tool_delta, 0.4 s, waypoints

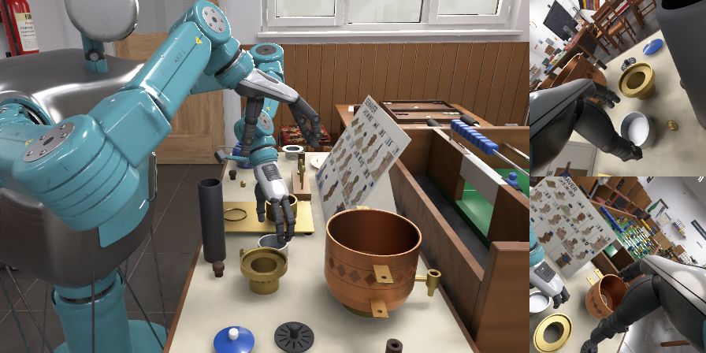R 21 227 664, 9 100 2, 97 -9 22, 96, tips 15 -12 123, 21 106 124, 4 106 125. L 11 454 777, 1 100 -2, -47 3 88, 86, tips 15 4 124, 24 -97 125, 6 -97 125. Base. Camera 529, 0 40 92, 100 1 0

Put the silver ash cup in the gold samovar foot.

R500500500t500500500i500500500m500500500 L499501541500500500499i500501500m500500500
